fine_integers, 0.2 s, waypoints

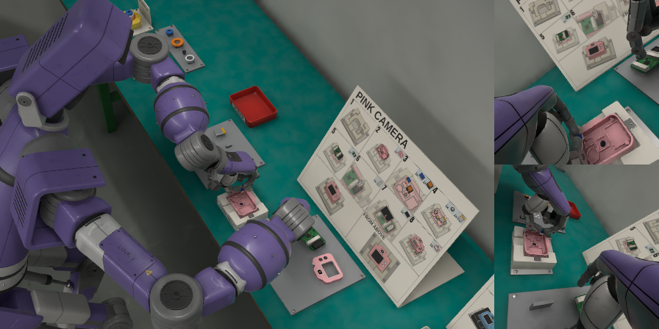R 511 -324 79, 0 0 -100, 60 80 0, 48, tips 15 3 125, 14 90 126, 7 43 74, -10 40 66. L 488 -142 47, 3 1 -100, -100 -6 -3, 0, tips 17 -35 107, 19 -54 109, 6 -43 70, -10 -40 63. Base. Camera -6 -1117 1437, 30 57 -76, 89 -46 0
51117,-32352,7871,-9980,-29754,-40,4823,1524,341,12477,1444,9001,12572,655,4326,7392,-978,4018,6601,48779,-14158,4668,-22692,21317,-207,0,1742,-3535,10676,1875,-5372,10855,648,-4345,7040,-997,-4036,6289,0,0,0

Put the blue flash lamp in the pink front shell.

52105,-32452,7990,-8672,-30160,-38,4816,1533,369,12480,1445,9020,12571,657,4325,7351,-976,4055,6579,48702,-14632,3778,-22765,21226,-349,0,1754,-3690,10588,1887,-5134,10729,636,-4337,7095,-999,-4034,6417,-17,22,3
